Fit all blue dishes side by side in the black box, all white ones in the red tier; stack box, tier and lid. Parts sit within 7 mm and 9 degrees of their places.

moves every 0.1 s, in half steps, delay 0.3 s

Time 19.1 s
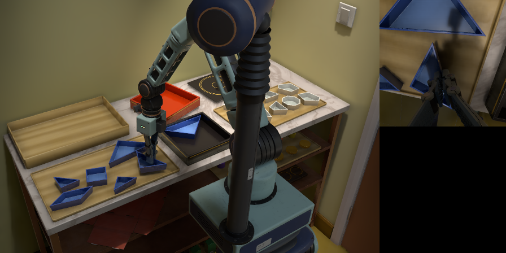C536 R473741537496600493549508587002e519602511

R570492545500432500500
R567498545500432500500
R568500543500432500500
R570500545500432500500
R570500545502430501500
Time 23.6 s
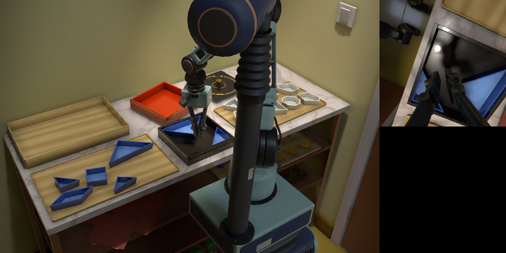C536 R513732561509600498406509534013e551600518

R411500442499522502500
R409500443499522502500
R409500443500522500500
R406500441500522500500
R409500443499522502500
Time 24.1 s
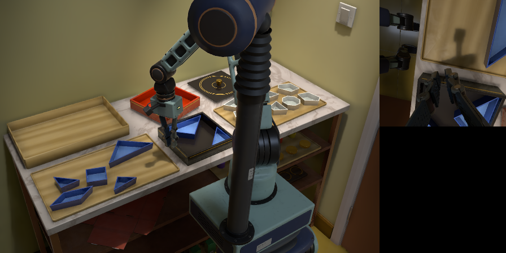C536 R487732545508600496416509553013e536600516

R409500443499522502500
R409500440499522502500
R409500440499522502500
R409500443499522502500
R408500442500522500500
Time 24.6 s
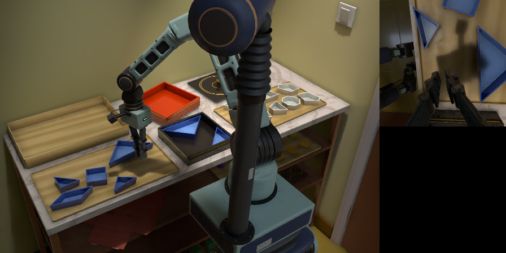C536 R462731528507600494429509570013e521603513

R408500442500522500500
R408500442499522502500
R408504442500522503500
R412510443502520501500
R412514443500520500500
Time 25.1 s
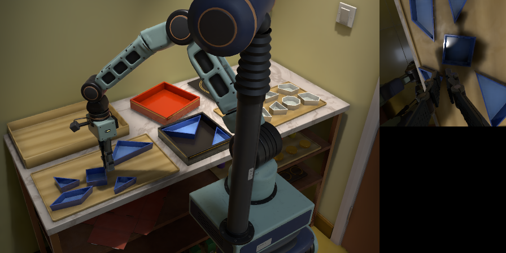C536 R436731512506600493446510583013e504609509

R420516449499520502500
R441514464500514503500
R465508479500508503500
R485504490
hold
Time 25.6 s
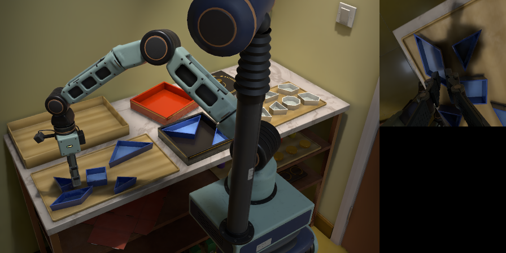C536 R413734497505600491462510592013e487620501

hold
hold
R497510503500500500500
R496524505
R499532504
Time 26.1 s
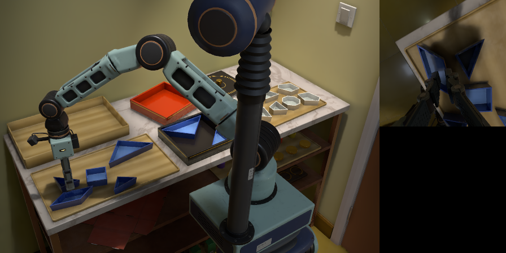C536 R410735495503600492464509593013e484623499

R499534502
R500530500
R500524500
R502516501
R502510501
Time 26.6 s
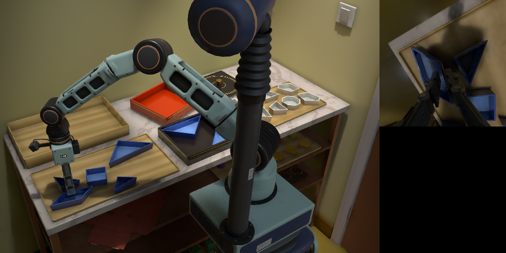C536 R409742496504600491464509593013e481627500

hold
R500502500
R500500500500500500487
hold
hold
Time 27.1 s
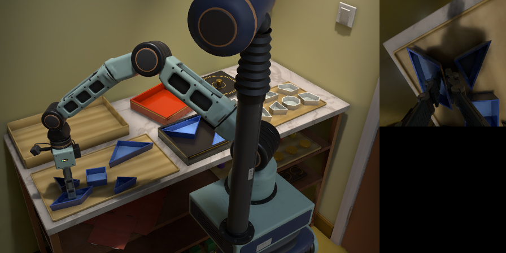C536 R409745496504600492464509593013e480629501

hold
hold
hold
hold
hold
